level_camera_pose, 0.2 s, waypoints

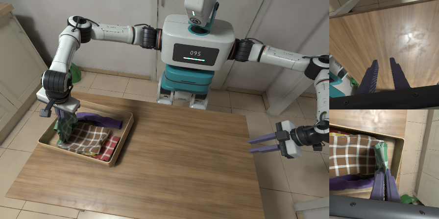R -401 620 398, -35 93 9, -90 -36 23, 3. L 420 653 301, -48 86 17, -17 10 -98, 31. Base. Camera 800, 5 80 59, 100 -6 0
R400655349465593509410464523003 L605663325452586517483510402031 B500500500

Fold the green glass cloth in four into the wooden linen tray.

R400655349465593509410464523001
